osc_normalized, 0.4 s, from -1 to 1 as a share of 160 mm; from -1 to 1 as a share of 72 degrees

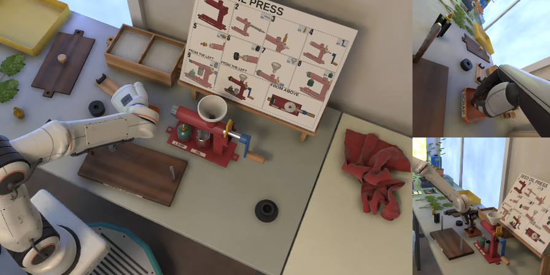R 554 103 55, 31 5 -95, 24 96 13, 6, tips 21 52 177, 34 77 178, 8 81 177, -14 61 79, -32 59 72. Base. Camera 127 -540 1307, 36 29 -89, 62 -78 0

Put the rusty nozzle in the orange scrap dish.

[-0.003, -0.003, 0.009, 0.001, -0.001, 0.010, 0.80, -0.004, -0.039, 0.004, 0.000, 0.046, 0.003, -0.001, 0.040, 0.003, 0.002, -0.006, 0.003, -0.002, -0.003, 0.006, 0.000, 0.000, 0.000]
